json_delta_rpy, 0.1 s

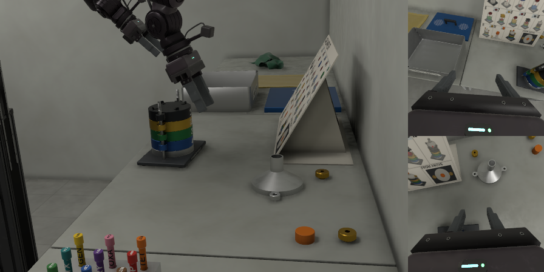R 480 -233 167, 39 -14 -91, -36 -93 0, 50. L 375 256 237, 70 -12 -70, -17 -99 0, 95. Base. Camera 402 -1350 438, 6 95 -30, 100 -8 -5

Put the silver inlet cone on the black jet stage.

{"right": {"position": {"x": 14.9, "y": -16.7, "z": -4.9}, "rotation": {"roll": -1.3, "pitch": -2.5, "yaw": 0.5}}}
